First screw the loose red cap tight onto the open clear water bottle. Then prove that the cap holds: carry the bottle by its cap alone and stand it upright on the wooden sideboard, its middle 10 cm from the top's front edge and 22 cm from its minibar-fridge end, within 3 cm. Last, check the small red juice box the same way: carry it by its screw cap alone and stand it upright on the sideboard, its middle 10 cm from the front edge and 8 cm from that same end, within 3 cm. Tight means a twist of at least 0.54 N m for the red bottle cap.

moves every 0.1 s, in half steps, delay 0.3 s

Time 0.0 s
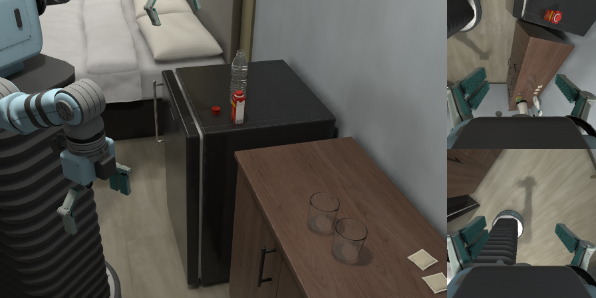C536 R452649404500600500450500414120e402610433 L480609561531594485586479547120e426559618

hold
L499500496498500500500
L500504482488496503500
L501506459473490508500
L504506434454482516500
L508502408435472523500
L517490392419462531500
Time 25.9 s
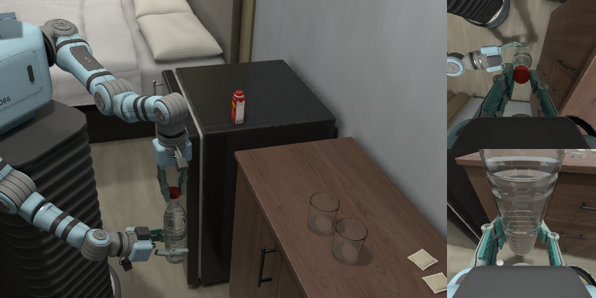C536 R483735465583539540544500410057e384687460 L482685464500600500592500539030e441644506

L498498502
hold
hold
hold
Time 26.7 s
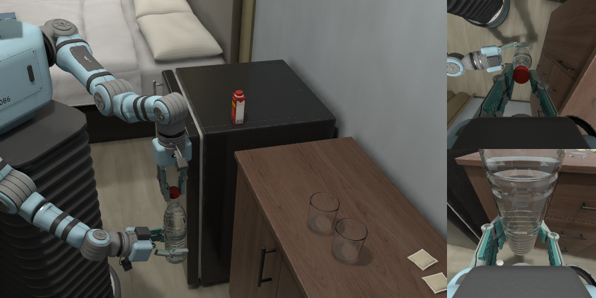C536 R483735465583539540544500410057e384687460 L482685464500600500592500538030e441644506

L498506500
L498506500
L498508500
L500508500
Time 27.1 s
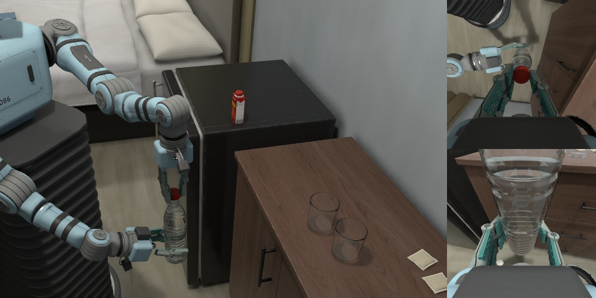C536 R483735465583539540544500410057e384687460 L482687464499600500592501539030e442643506

L500508500
L498508500
L498508500
L498508500
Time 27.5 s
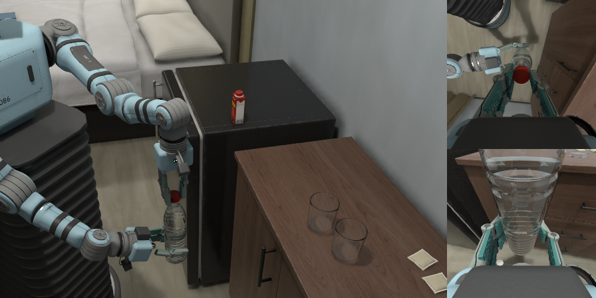C536 R483735465583539540544500410057e384687460 L482689464499600500592501539030e442644506

L498508500
L496508501
R500498500500500500500 L498498500
R500496500
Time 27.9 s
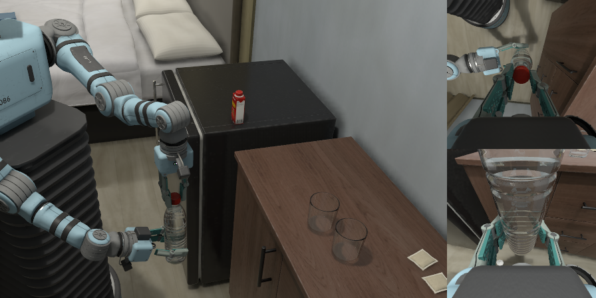C536 R483735465583539540544500410057e384687460 L482691464500600501592500539030e442645506

L498498500
hold
hold
hold
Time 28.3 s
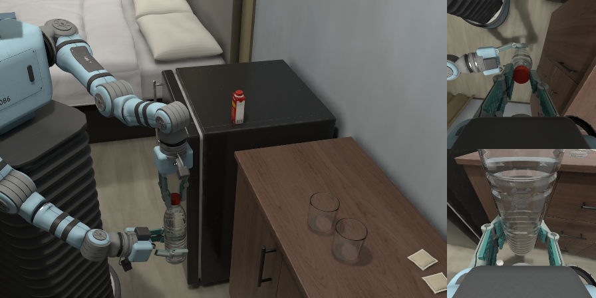C536 R483735465583539540544500410057e384687460 L482691464500600501592500539030e441645506

L498498500498520502500
L498500500498560502500
L496500501498592500500
L496502501498602500500
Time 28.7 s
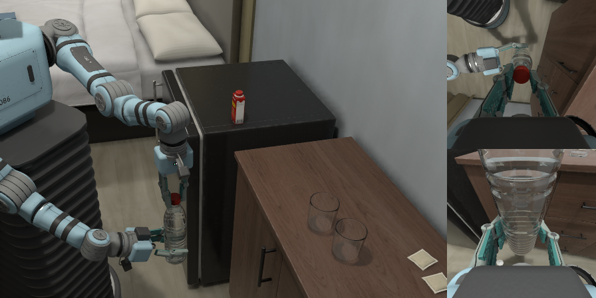C536 R483735465583540540544500410057e384687460 L482691464500600501592500539030e441645506

L496502501498604502500
L498502500498604502500
L498502500500604502500
L498502502500604500500
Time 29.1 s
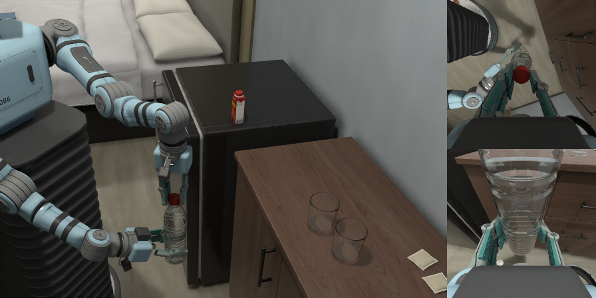C536 R483735465582540540544501410057e384687460 L482691464500600500596500471030e441646506

L498502502498606500500
L498502502500602502500
L498500500500602500500
L498500500500606500500
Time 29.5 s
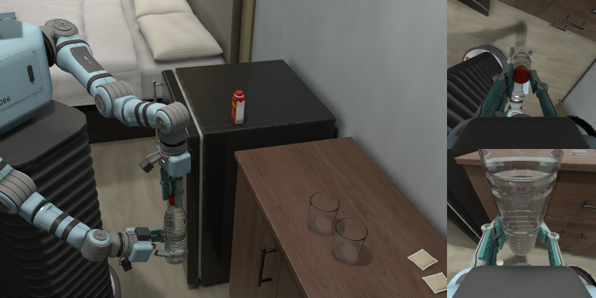C536 R483735465582540540544501410057e384687460 L482691464499600500547500411030e441646506

L498502500500604500500
L498502502500602500500
L498500502500604500500
L498500500500604500500
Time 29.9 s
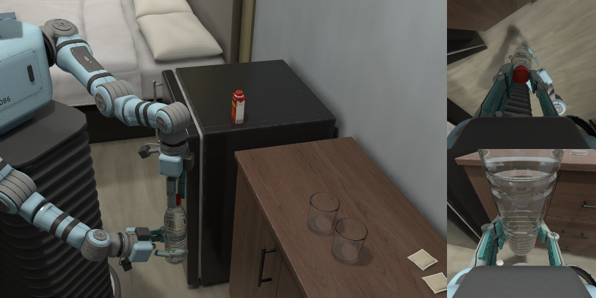C536 R483735465582540541544502410057e384687460 L482691464499600500471500404030e442645506

L498502500500604500500
L498500500498606498500
L498500500498604498500
L498500500500604500500
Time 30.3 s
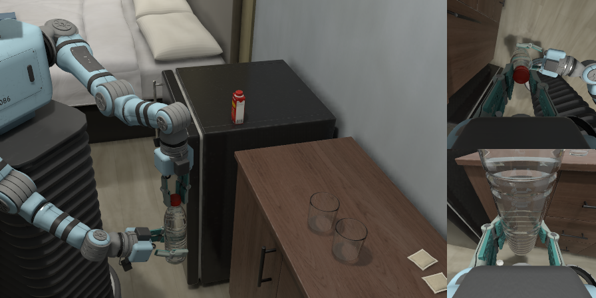C536 R483735465582540541544502410057e384687460 L482691464499600500412499453030e442645506

L498500500500604500500
L500500500498606500500
L500500500498602500500
L498500500498604500500
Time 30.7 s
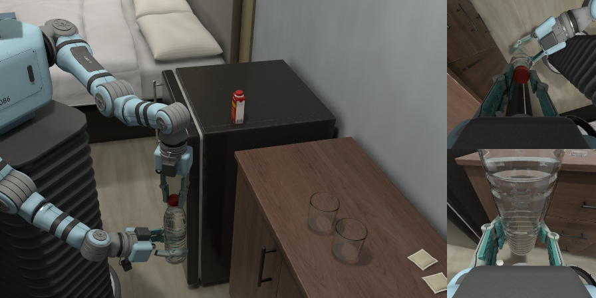C536 R483735465582539541544501410057e384687460 L482692464499600501405499530030e442645506

L498500500498604500500
L498500500498604500500
L498500500498604500500
L498500500498604500500
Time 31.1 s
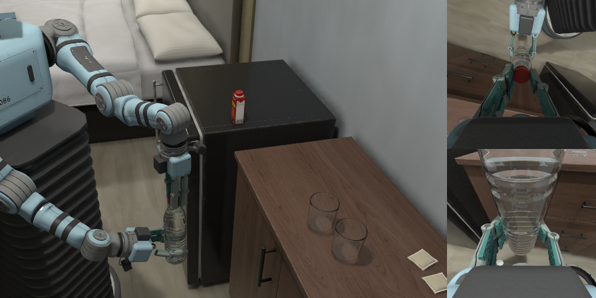C536 R483735465582540541544501410057e384687460 L482692464499600501445499584030e442645506

L498500500498582500500
L498500500498544500500
hold
hold
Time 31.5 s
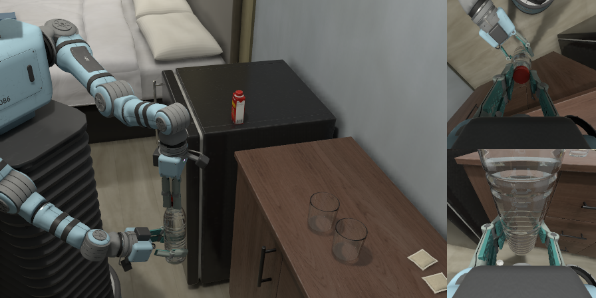C536 R483735465583539540544500410057e384687460 L482692464499600501528500596030e441645506

L498498500498500502513
hold
hold
L500500500500498500500
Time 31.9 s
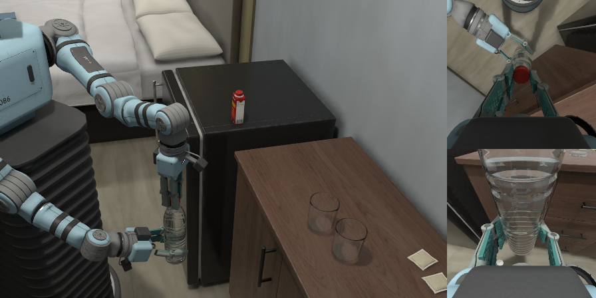C536 R483735465583539540544500410057e384687460 L482692464499600501539500592030e441646506

L500500500500494500500
L498498500500462500500
L498498502502422500500
L498498500502400500500
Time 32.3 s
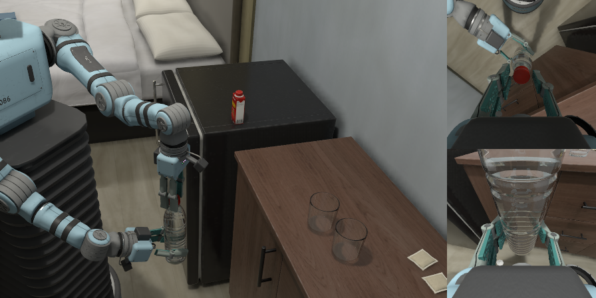C536 R483735465583540540544500410057e384687460 L482692464498600500539500592043e442645506

L498498500500398498500
L498498500500400500500
L498500500502396500500
L498500502502398500500
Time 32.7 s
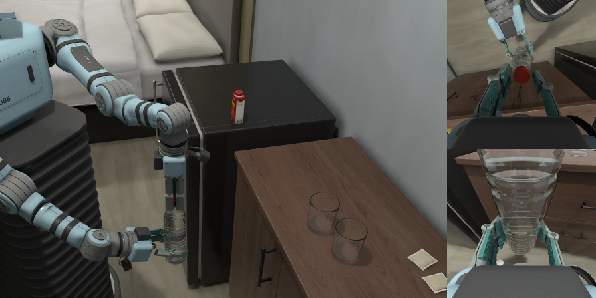C536 R483735465583540540544500410057e384687460 L482692464498600500490499599043e442645506

L498500500500398500500
L498498500500398500500
L498498500502398502500
L498500500502398502500
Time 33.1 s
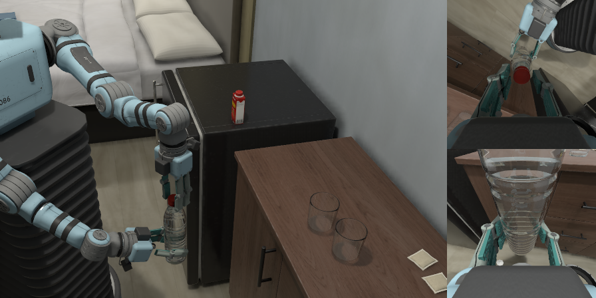C536 R483735465582540540544500410057e384687460 L482692464499600500418499557043e441646506

L500500502500396500500
L500498502500398500500
L498498500502398500500
L498498500502398500500
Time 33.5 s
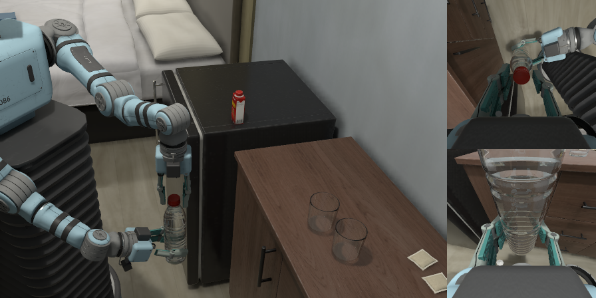C536 R483735465583540540544500410057e384687460 L482692464499600501401499483043e442645506

L498498500500398500500
L498500500500396500500
L498500500502396500500
L500498500502398500500
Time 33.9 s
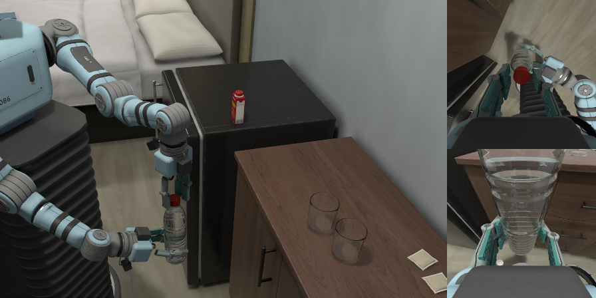C536 R483735465583540540544500410057e384687460 L482692464499600500441500419043e442645506

L500498500500398500500
L498498500500398500500
L498500502500396500500
L498500500500398500500
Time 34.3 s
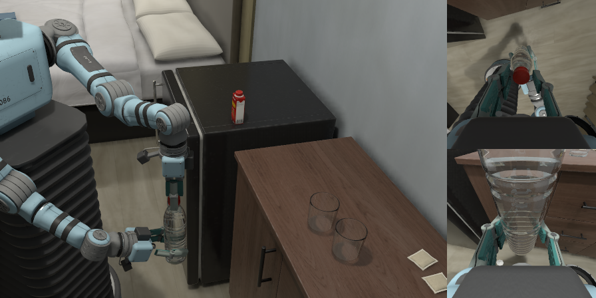C536 R483735465583540540544500410057e384687460 L482692464499600501505501400043e442645506

L498498500502404500500
L498498500502438500500
L500498500500474500500
hold
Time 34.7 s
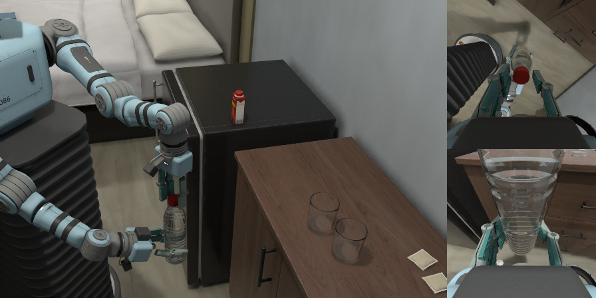C536 R483735465582540540544500410057e384687460 L482692464499600500579501439043e442646506

L498498502500502500473
hold
L498500500
hold
